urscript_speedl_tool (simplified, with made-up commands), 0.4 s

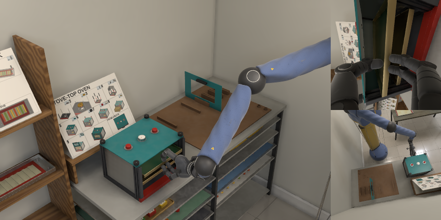R -36 1287 1554, -68 34 65, 25 94 -23, 12, tips 0 -18 159, 15 17 160, -15 16 160. Base. Camera 1440, -1 54 84, 100 2 0

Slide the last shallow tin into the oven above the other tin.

speedl(in_tool([-0.002, -0.002, 0.006, 0.09, -0.01, 0.02]), a=5)
rq_move(235)
set_thumb([0.000, 0.000, 0.000])
set_index([0.000, 0.000, 0.000])
set_middle([0.000, 0.000, 0.000])
set_base([0.000, 0.000, 0.000])
